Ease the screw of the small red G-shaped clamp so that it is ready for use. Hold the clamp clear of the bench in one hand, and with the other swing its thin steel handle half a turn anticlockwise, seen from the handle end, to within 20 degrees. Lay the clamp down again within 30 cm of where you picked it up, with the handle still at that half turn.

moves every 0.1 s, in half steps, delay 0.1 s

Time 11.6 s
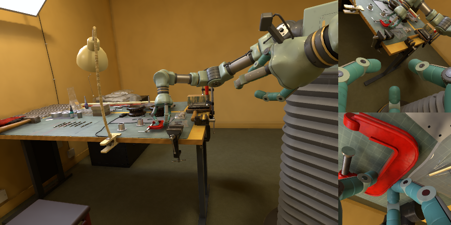C514 R491567484497592462599496484013t500466646i504501646m494501646e563520516 L547514366465535587527415545045t500531647i526485646m474485647e631520299

R519380474496480517500t500528489i467483469m534483468e501466523 L476500541532482473500
R525376463495472519500 L474500542532484473500
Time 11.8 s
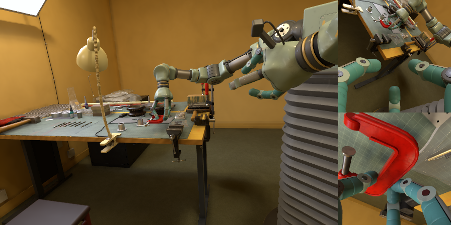C514 R492557482495592461599500490013t500466646i504501646m494501646e563517518 L544514369463530588518409538045t500531647i527485646m474485647e630523302

R532384449495468524500 L476500541532484473500
R537390438495464524500 L476500541532484473500
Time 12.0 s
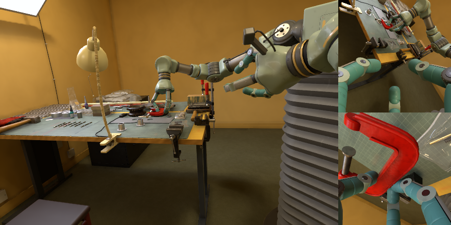C514 R495547478493591459600507499013t500466646i504501646m494501646e564514520 L542514373462525589509405530045t500531647i527485646m474485647e629526305

R543402429494464527500 L477500543532482473500
R547410421494464527500 L475500543532482473500
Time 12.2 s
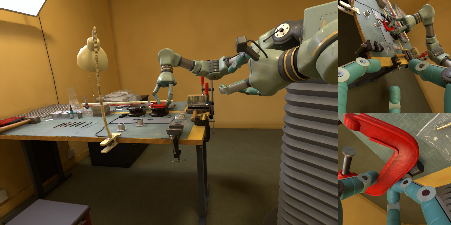C514 R498539472491590457598514510013t500466646i504501646m494501646e564512522 L539514377459519589499402521045t500531647i527485646m474485647e628529308

R551424415494464527500e494506492 L476498545532482473500e485540550
R553432410493464525500 L474500546532484473500e484540553
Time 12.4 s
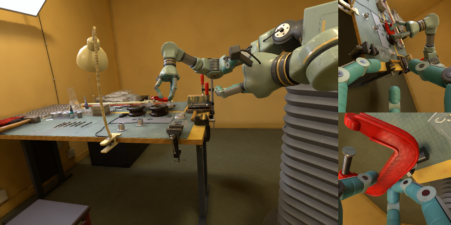C514 R502533464489589455596522520013t500467646i504501646m494501646e564511522 L537514380456514588490401511045t500531647i527485646m474485647e627532312

R554442407493464525500 L472498547532484473500
R555450406493464525500 L470500548531482471500
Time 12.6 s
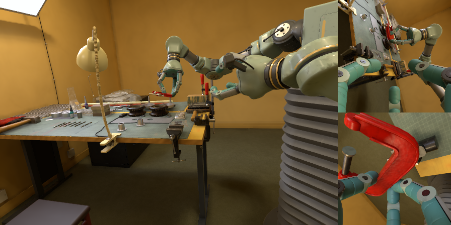C514 R505530458489587453592527527013t500467646i504501646m494501646e563513520 L535514383454511588484401504045t500531647i527485646m474485647e625536316

R554456407494464527500 L469498550531482471500
R554464409493464525500 L470498552530482474500
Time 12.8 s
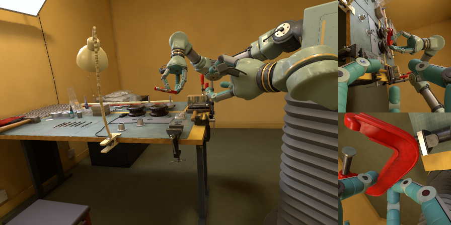C514 R510526450487586450587534536013t500467646i504501646m494501646e562514518 L532514388450507586476403494045t500531647i527485646m474485647e624538320

R549470418493466525500 L472498551529484477500
R543478429493470520500e483524466 L472498547525486478500
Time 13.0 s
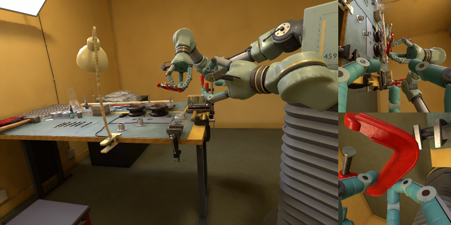C514 R515524441486584447578542546013t500467646i504501646m494501646e560515516 L528514393445503584468407482045t500531647i527485646m474485647e623541325

R534484446495476518500 L479498537521490482500
R523488462497482512500 L484498529514492487500
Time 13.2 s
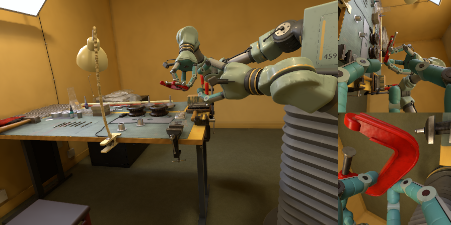C514 R517523437487583445574545550013t500467646i504501646m494501646e559517513 L526514396443501582464410477045t500531647i527485646m474485647e622542329

R513490479497490508500
L499496507
